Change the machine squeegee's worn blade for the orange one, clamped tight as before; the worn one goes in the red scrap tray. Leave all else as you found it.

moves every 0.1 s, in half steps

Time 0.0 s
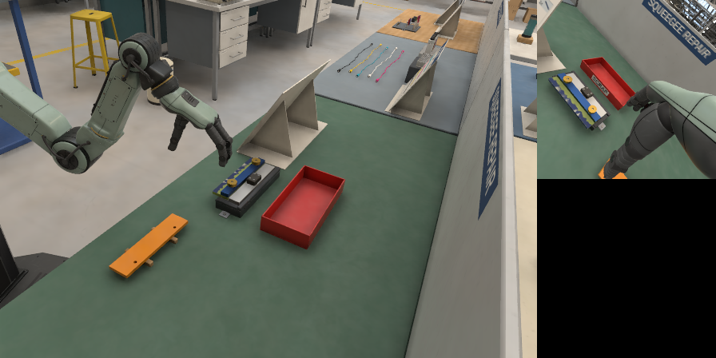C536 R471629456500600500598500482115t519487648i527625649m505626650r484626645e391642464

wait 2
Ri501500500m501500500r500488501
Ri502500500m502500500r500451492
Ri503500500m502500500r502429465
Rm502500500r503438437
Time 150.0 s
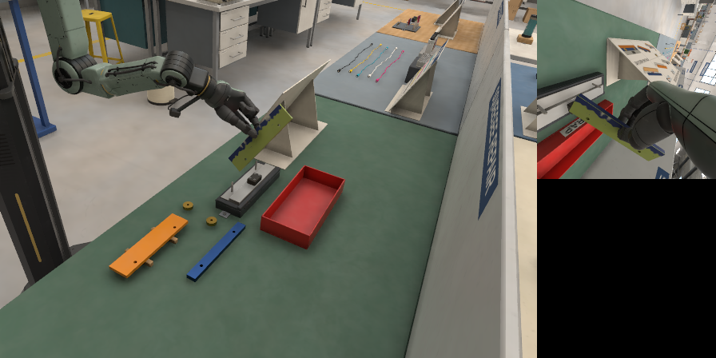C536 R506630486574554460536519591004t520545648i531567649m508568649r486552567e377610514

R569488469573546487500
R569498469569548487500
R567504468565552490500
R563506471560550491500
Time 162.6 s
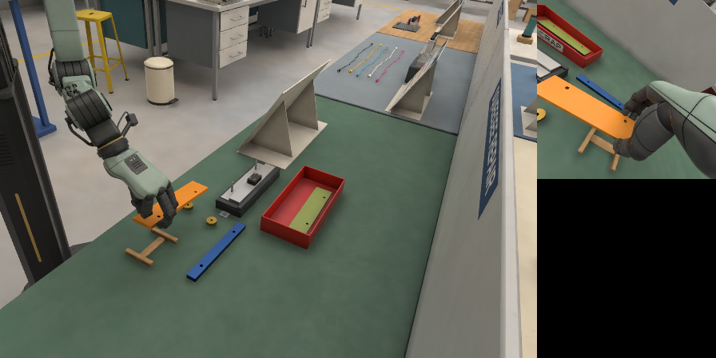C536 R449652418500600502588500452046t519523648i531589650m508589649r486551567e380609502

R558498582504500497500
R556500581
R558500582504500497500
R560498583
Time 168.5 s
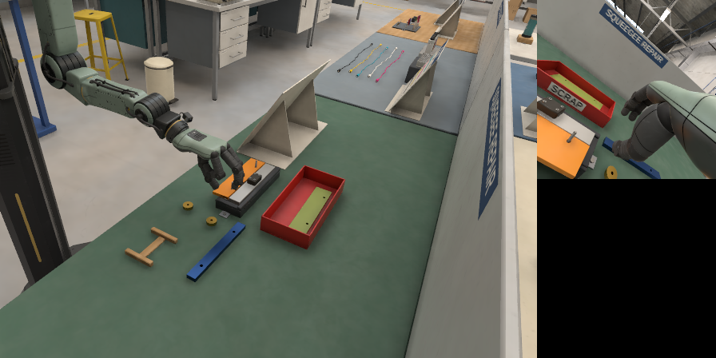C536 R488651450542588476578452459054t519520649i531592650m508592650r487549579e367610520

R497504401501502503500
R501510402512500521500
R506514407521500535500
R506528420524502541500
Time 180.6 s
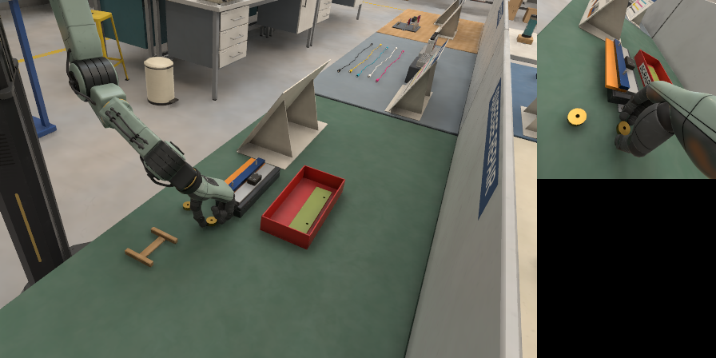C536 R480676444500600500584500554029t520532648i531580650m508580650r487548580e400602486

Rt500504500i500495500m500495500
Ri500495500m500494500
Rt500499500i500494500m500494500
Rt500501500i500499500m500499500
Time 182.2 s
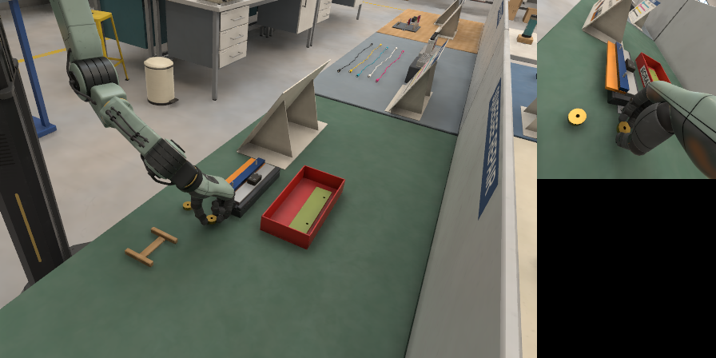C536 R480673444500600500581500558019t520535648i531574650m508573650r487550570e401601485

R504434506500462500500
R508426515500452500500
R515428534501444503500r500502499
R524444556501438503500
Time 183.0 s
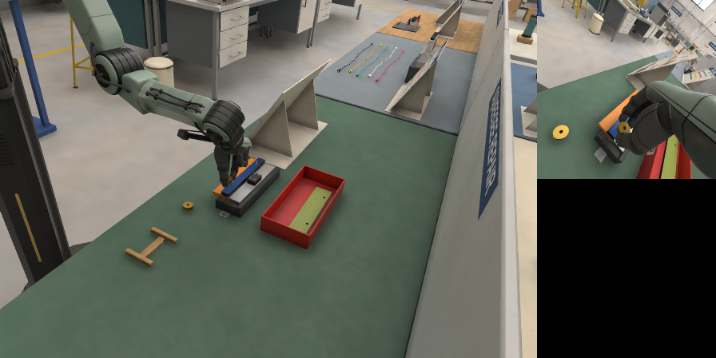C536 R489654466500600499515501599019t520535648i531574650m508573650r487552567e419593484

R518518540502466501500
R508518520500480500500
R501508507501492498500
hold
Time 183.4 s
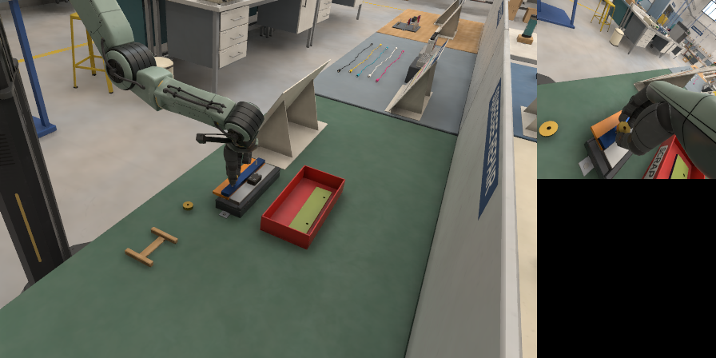C536 R492658472500600500497500600019t520535648i531574650m508573650r487552567e425591485

hold
hold
R502502501500490500500
R502504501500478500500
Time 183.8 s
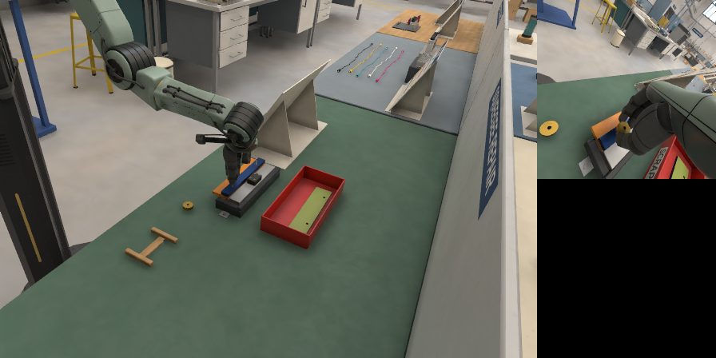C536 R492658472500600500494500600019t520535648i531574650m508573650r487552567e425590485

R502504501500468500500
R500506500500460500500
R500508500499454502500
R500506500499452502500t500510498m500496499
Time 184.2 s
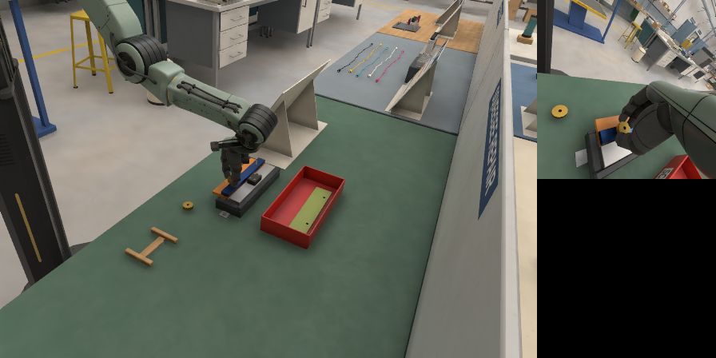C536 R492659472500600500469500595019t520535648i531574650m508573650r487552567e433584484

R500506500500452500500
R500508500500454500500
R500506500498460499500
R502502501498470499500
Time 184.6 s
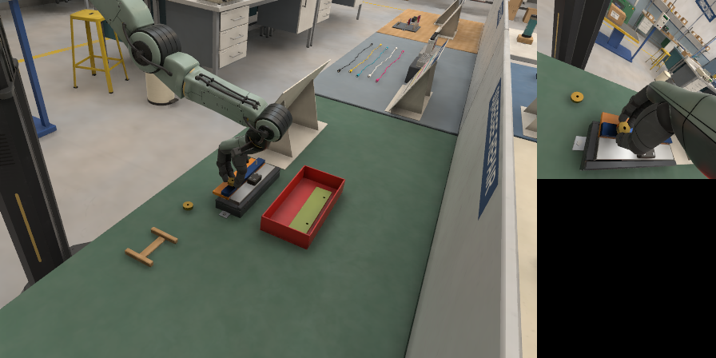C536 R492661472500600500437500578019t519535649i531574650m508574650r487552567e441578485

R502500501499484502500
hold
hold
R500502500500504500500
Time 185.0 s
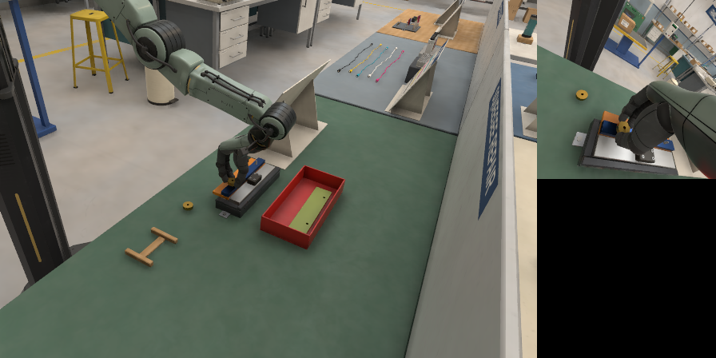C536 R492661472500600500429500571019t520535649i531574650m508573650r487552567e443576485

R500502500500510500500
R499500502500520500500
R500500500500534500500
R500502500500556500500
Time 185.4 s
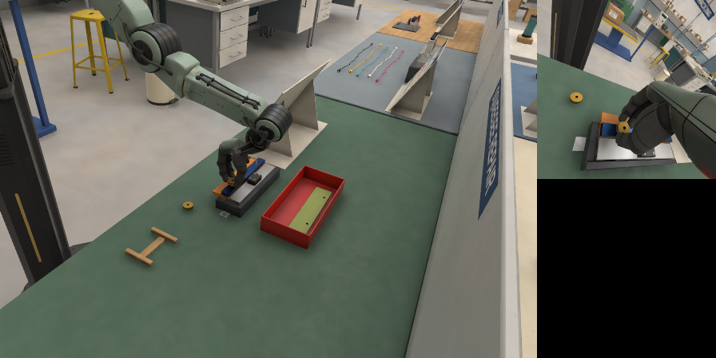C536 R492661472499600500442500581019t519535649i531574650m508574650r487552567e440578484

R500502500499576497500t500509498i500496499
R500502500501584498500t500510497i499495499m500495498
R500502500501586498500
R502502501500586500500
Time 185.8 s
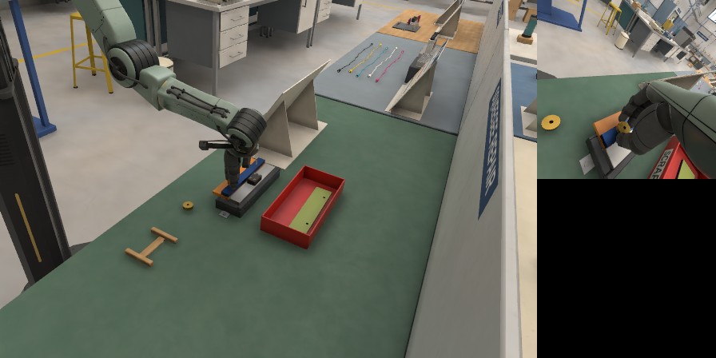C536 R492661472500600500491500600019t518536648i531574650m508574650r487552567e425591485

R502502501500588500500
R500502500501588498500
R499502502499588497500
R499502502499586497500
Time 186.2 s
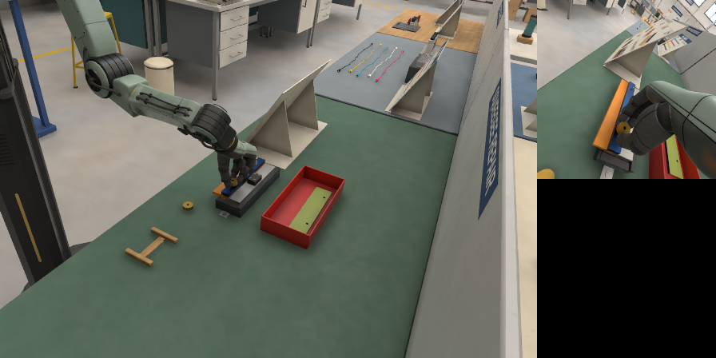C536 R492661472499600500563501578019t517535648i531573650m508573650r487552567e406602493

R500502500499582497500
R500502500500576500500t503511498
R500500500498572499500
R500502500498568499500
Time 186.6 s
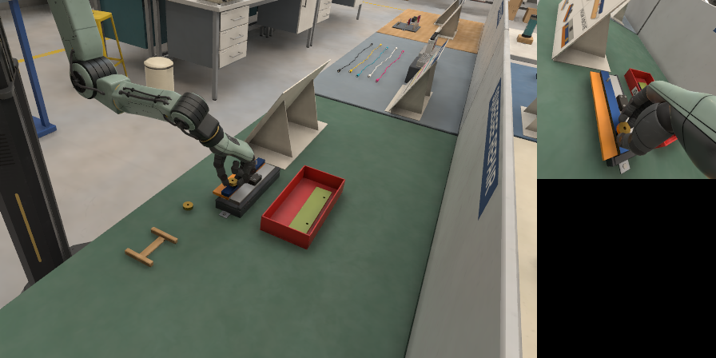C536 R492661472499600501596501529019t518535648i531573650m508574650r487552567e392608503

R499502502498562499500
R499500502498558499500
R499502502498556499500
R500502500498554499500
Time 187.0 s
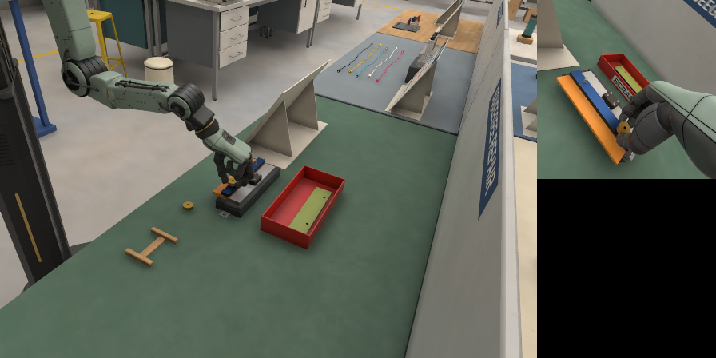C536 R492661472500600501599500483019t518536649i531573650m508574650r487552567e385609510

R499502502498554499500
R499502502497554501500
R500502500499554502500t504510498
R500502500500554500500
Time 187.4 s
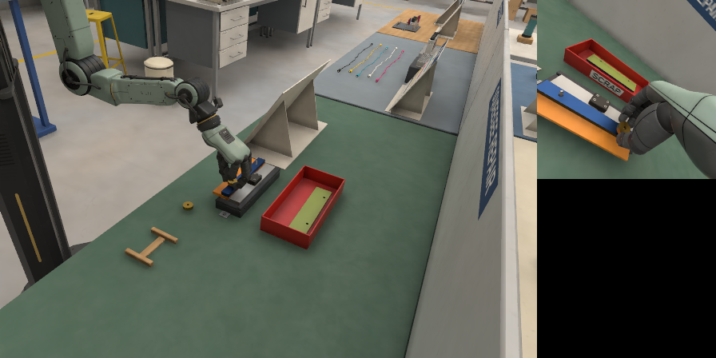C536 R492661472500600501583500445019t518536649i531574650m508574650r487552567e383610512

R499502502499554502500
R501502503499556502500
R501502503499560502500
R501502503499564502500
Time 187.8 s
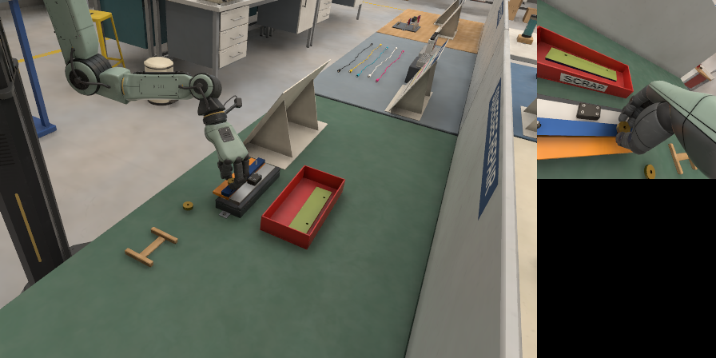C536 R492661472501600501557500418019t519536649i531574650m508574650r487552567e388609512

R502502501499568502500
R502502501499572502500
R502502501499578502500
R502502501501582503500
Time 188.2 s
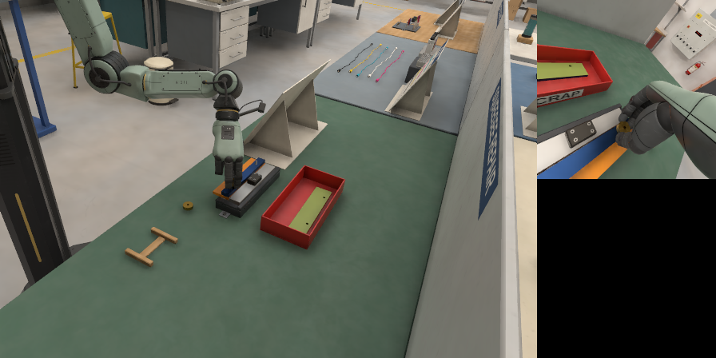C536 R492661472502600500498500400019t519536649i531574650m508574650r487552567e402606512

R502502501501584503500
R502502501500584504500
R502500501500572504500
R500500500501552503500
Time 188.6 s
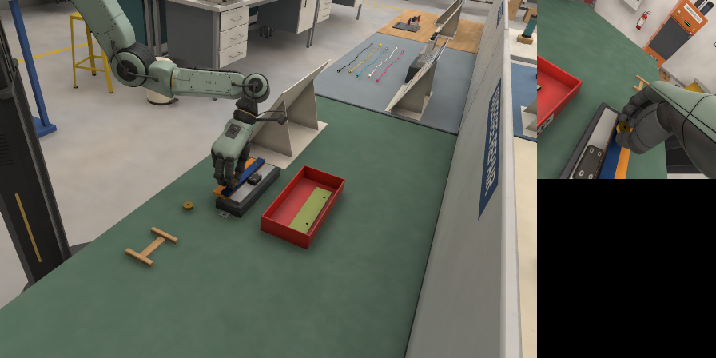C536 R492661472501600500446500416019t519536649i531574650m508574650r487552567e421598510

R500500500501530503500
hold
R500500500502502501500
hold
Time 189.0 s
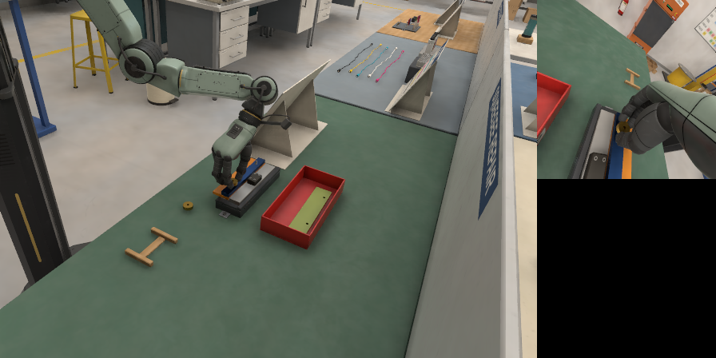C536 R492661472500600500431500428019t520536649i531574650m508574650r487552567e425596509

Rt501509497
R500502500500498500500t501505499i500497499m500498499
R500502500500496500500t501500500i500501500m500501500
R499500502500488500500t500499500
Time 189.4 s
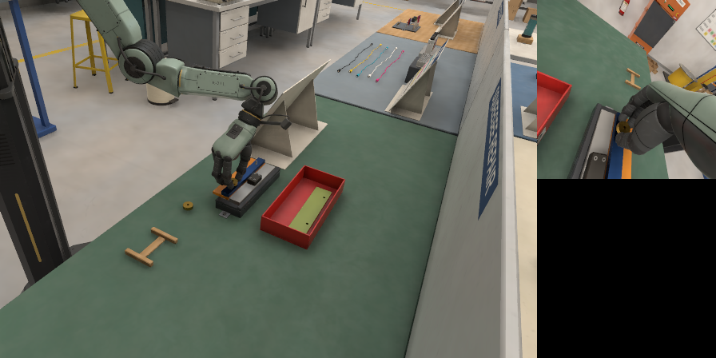C536 R492661472500600500431500427020t519535649i531574650m508574650r487552567e425596509

R500500500500474500500m500501500
R500502500500452500500t500499500i500501500m500501500
R502502501500430500500t500499500i500502500m500502500
R499500502500420500500t500495500i500506500m500505500r500499501
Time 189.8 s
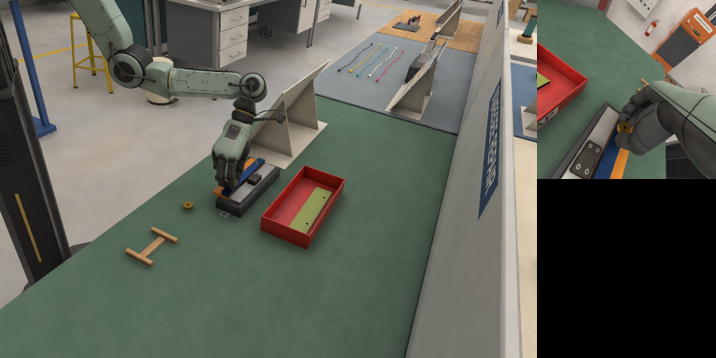C536 R492662472499600501462500408024t520534649i531577650m508576650r487552567e415601511

R497500501499416497500t500496500m500506499r500498506
R498500499499418497500t500499500i500503500r500496508
R500500500499422497500m500501500r500497508
R500500500499426497500r500499506
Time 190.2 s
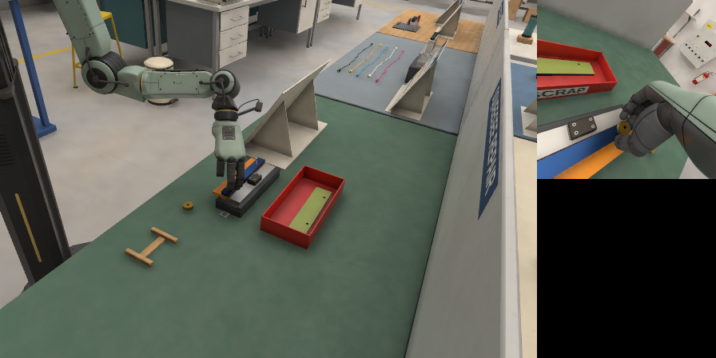C536 R492662472499600500524501403032t520531649i531581650m508582650r487548575e396608512

R500500500499432497500r500500505
R500500500501436498500
R500500500501440498500
R500500500501444498500
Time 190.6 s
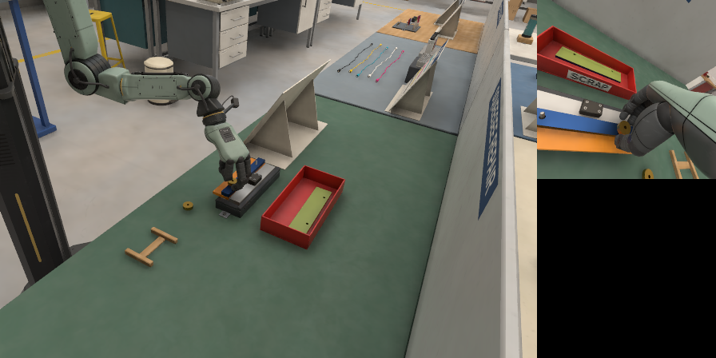C536 R492662472499600500564501423030t520531649i531581650m508581650r487548579e385609512

R500500500501446498500
R501500498501446498500
R501500498501448498500
R498500499501448498500
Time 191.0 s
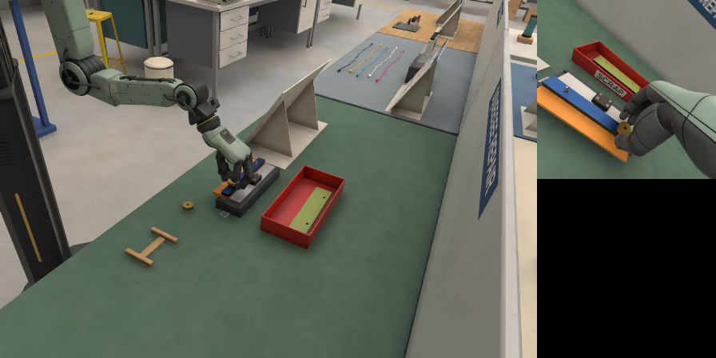C536 R492662472500600500590500456030t520531649i531581650m508581650r487548580e383610512

R500500500500446500500
R500500500500446500500
R500500500502446501500
R500500500502442501500
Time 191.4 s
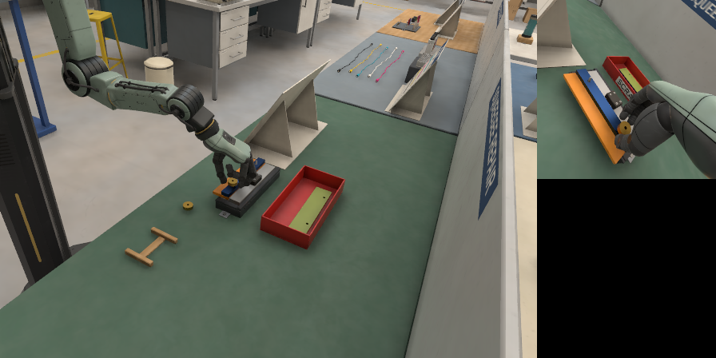C536 R492662472500600500600500502030t520531649i531581650m508581650r487548580e387609508

R501500498502436501500
R499500497502432501500
R500500500502428501500
R500500500502424501500
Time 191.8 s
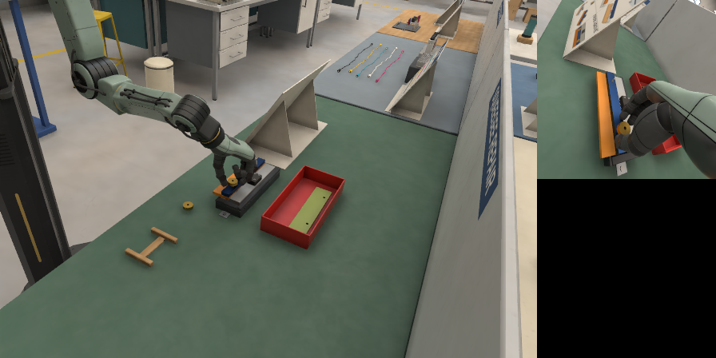C536 R492662472500600500589500546030t520532649i531581650m508581650r487548580e397606500

R500500500501420503500
R500500500499416502500
R500500500499414502500
R500500500501412503500
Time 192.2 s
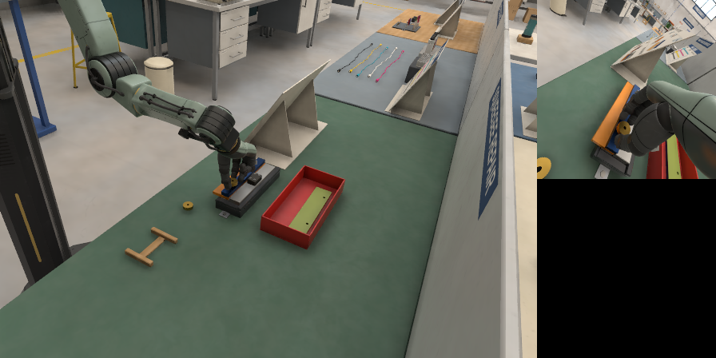C536 R492662472501600499537500593030t520532649i531581650m508581650r487548580e413598489

R500498500501412503500
R500498500501414503500
R499498502498414504500
R499498502498414504500
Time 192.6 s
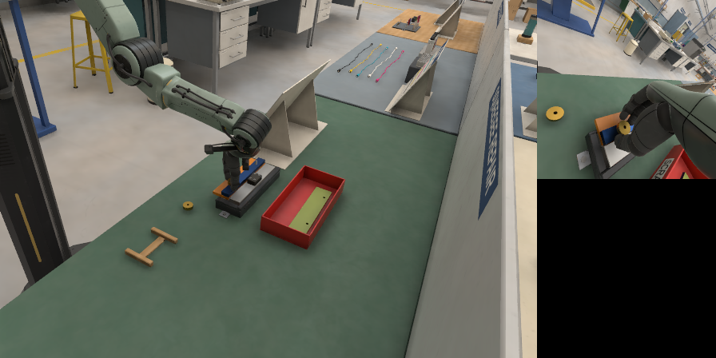C536 R492662472501600500471500596030t520532649i531581650m508581650r487548580e432585484

R499498502498420504500
R500496500498438504500
R497498501498462504500
R497498501497482501500
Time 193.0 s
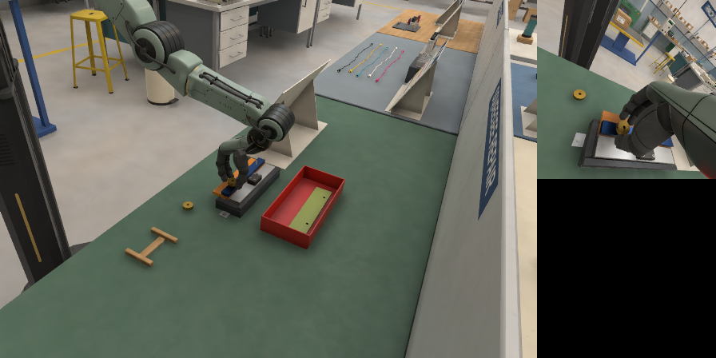C536 R492662472500600501431500572030t520532649i531581650m508581650r487548580e443576485

hold
hold
hold
Rt500503500i500496500m500497500
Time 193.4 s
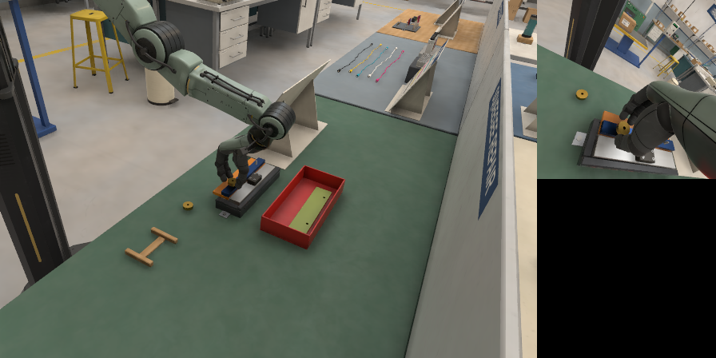C536 R492662472500600500429500570030t520532649i531581650m508581650r487548580e443577486

R500500500500502500500t500505500i500494500m500495500
R500500500500504500500i500494500m500495500
Rt499500500i500493500m500494500
R500500500500504500500i500493500m500495500
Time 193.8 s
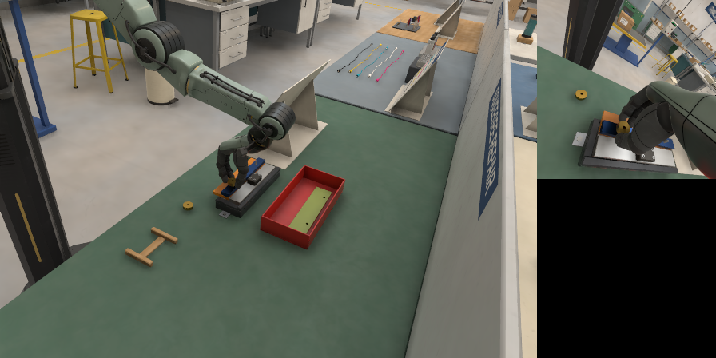C536 R492662472500600500430500572022t520534649i531575651m508575650r487548580e442577485

R500500500500510500500i500499500m500494500
R500500500500522500500t500503499i499497499m500499499
R501502498500534500500t501508498i499496498m500498498r500500499
R501502498500556500500t501512498i499493498m500497498r500500496
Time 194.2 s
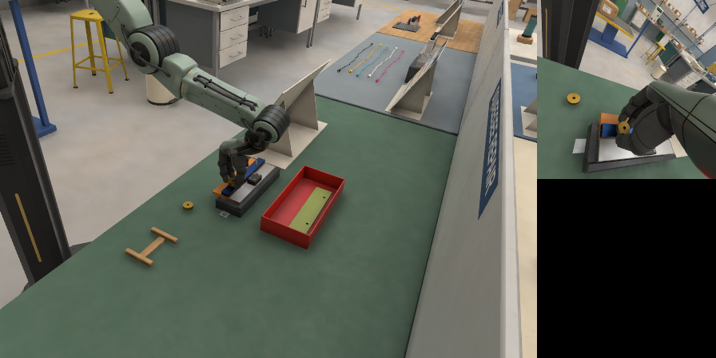C536 R492662472500600499448500585020t519534648i531574651m508574650r487548579e440579484

R500500500501576498500t502511498i499493498m500495498
R498500499501584498500r500500496
R498500499501586498500i498492498r500500497
R500502500501586498500r500500497
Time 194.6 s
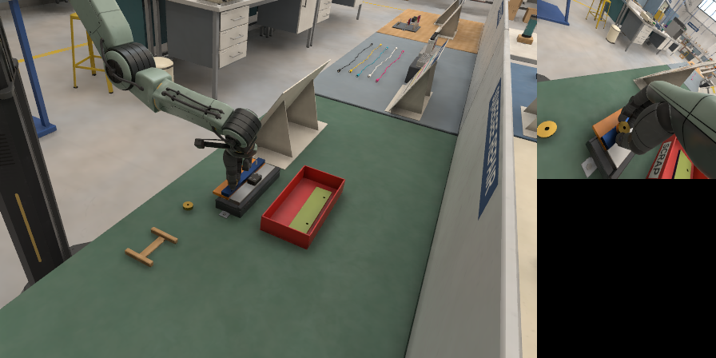C536 R492662472500600499510501599019t519535649i531573651m508573650r487548574e424591485

R500502500501586498500r500500497
R497500501501588498500r500501497
R497500501500588500500
R499502502500584500500t503511497r500501497
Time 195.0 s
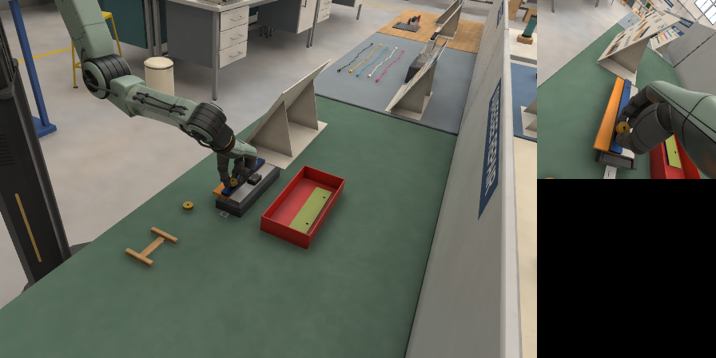C536 R492662472499600500564501577019t518535649i531573651m508573650r487549571e406602493

R499502502499580497500
R497500501499576497500
R499500502498572499500r500501498
R499502502498568499500
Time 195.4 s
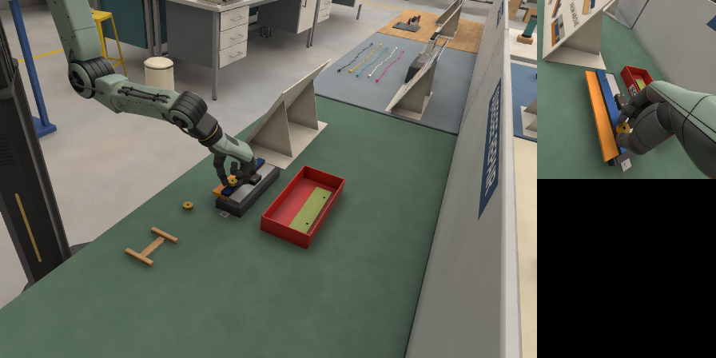C536 R492662472499600501598501522019t519535649i531573651m508573650r487550568e392608504

R499500502498562499500
R499500502498558499500
R499500502498556499500
R499500502498554499500
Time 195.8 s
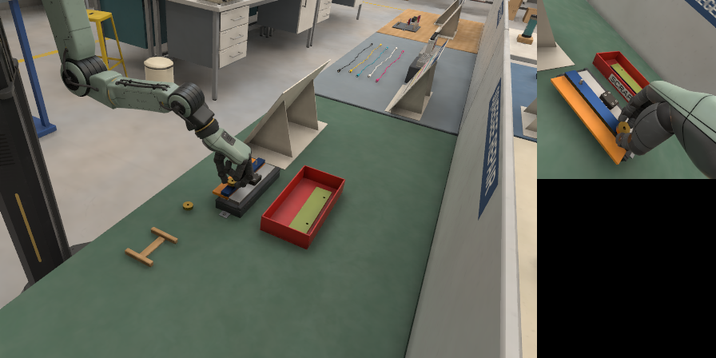C536 R492662471500600501597500477019t519535649i531573651m508573650r487551567e385609510

R499500502498552499500
R501500503497552501500
R501500503499554502500
R501500503500554500500
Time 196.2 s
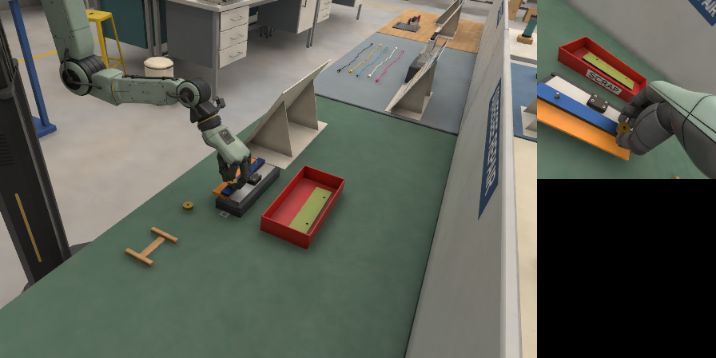C536 R492662471500600501583500444019t519535649i531573651m508573650r487551567e383610512

R501500503498554499500
R501500503497556501500
R501500503499560502500
R501500503499564502500
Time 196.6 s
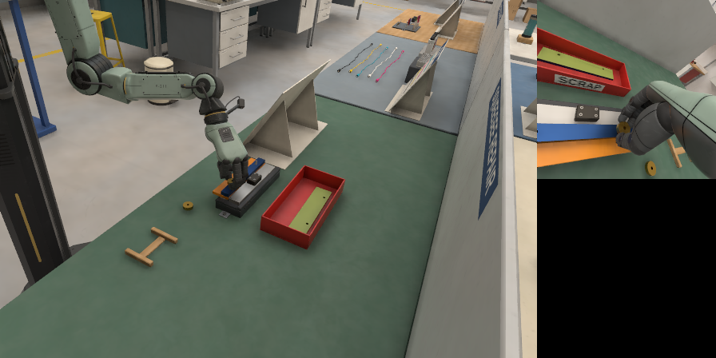C536 R492662471501600500546500411019t519535649i531573651m508573650r487551567e388609512

R501500503499568502500
R501500503499572502500
R504500502501576503500
R504500502501582503500t504511498r500501500
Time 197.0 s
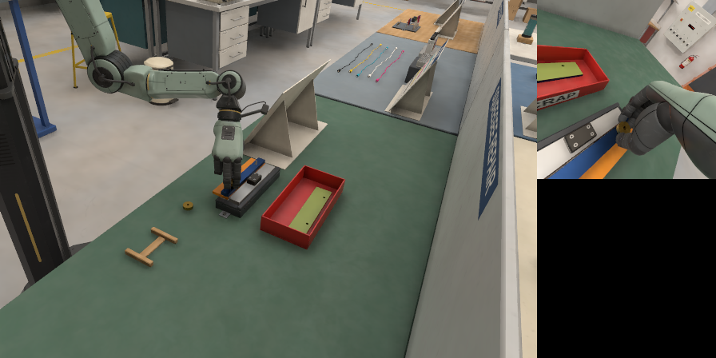C536 R492662471501600500498500400019t519535648i531573651m508573650r487551567e402606512

R504500502501584503500
R504500502501584503500
R504500502501570503500
R502500501501550503500
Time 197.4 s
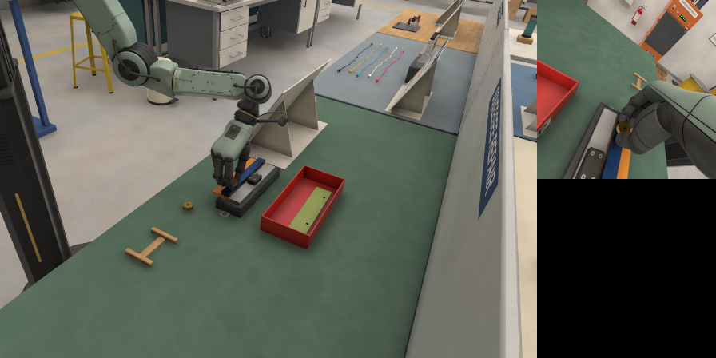C536 R492662472501600500438501422019t519535649i531573651m508573650r487552567e421598510

R502500501501530503500
hold
R502500501499502502500
hold
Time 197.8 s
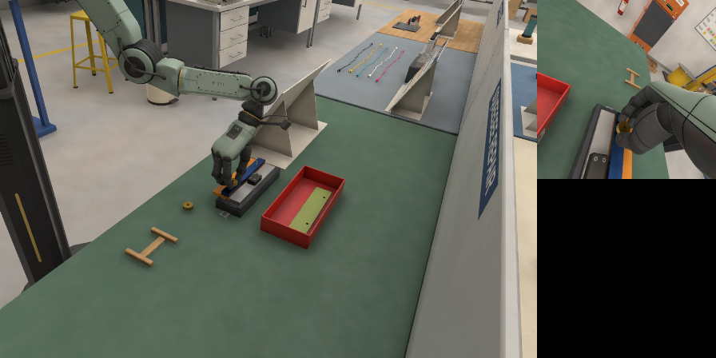C536 R492662472500600500431500428019t519535649i531573651m508573650r487552567e425596509

Rt504510497
R502500501502498501500t502505499i499496499m500498499
R502500501502496501500t500499500i499500500m500500501
R502500501500488500500i500501500m500501500
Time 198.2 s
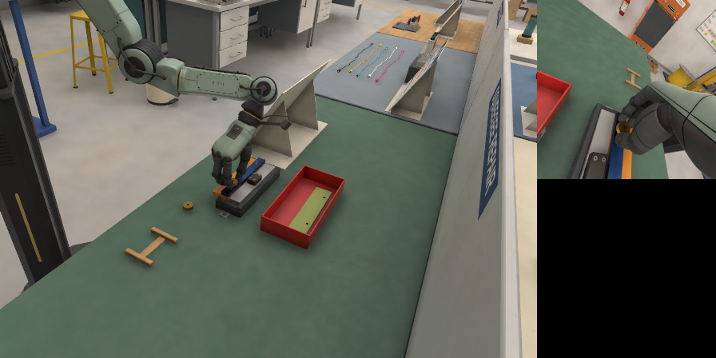C536 R492662472500600500433500426021t519534649i531574651m508574651r487552567e425596509

R502500501500474500500t500499500
R501502503500452500500t500499500i500501500m500501499
R499500502500430500500t500498500m500502500
R499500502500418500500t500495500i500505499m500506499r500499501
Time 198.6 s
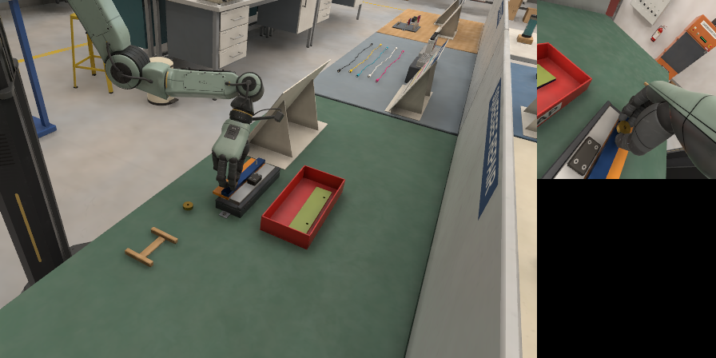C536 R492662472499600501462500408024t519533649i531576651m508576650r487552567e415601511

R500500500499416497500t500496500i500507498m500506499r500498506
R498500499499418497500t500499500
R498500499498422499500i500502500m500501501r500499506
R500502500501426498500t500502500m500499501r500499506
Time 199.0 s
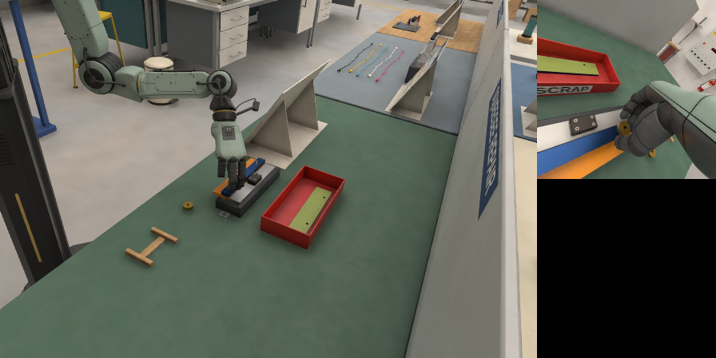C536 R492662472499600500531500405033t519530649i531583650m508582650r487549574e396608512

R498502499501432498500r500499506
R498500499499436497500i500499500
R500500500499440497500i500499500
R500502500501444498500r500500501
